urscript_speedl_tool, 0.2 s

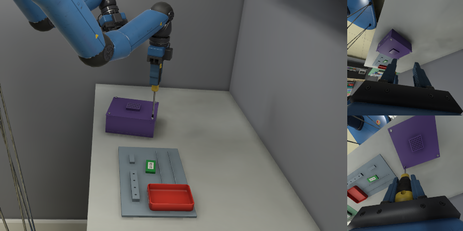R -5 517 1480, 0 100 1, 21 -1 98, 31. L -147 484 1741, 42 80 -44, 81 -11 58, 44. Base. Camera 735, 4 40 92, 99 -11 0

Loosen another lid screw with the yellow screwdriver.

speedl(in_tool([0.001, -0.007, 0.000, 0.00, 0.03, -2.19]), a=5) # right
rq_move(255) # right
speedl(in_tool([0.000, 0.000, 0.000, 0.00, 0.00, 0.00]), a=5) # left
rq_move(135) # left
set_base([0.000, 0.000, 0.00])
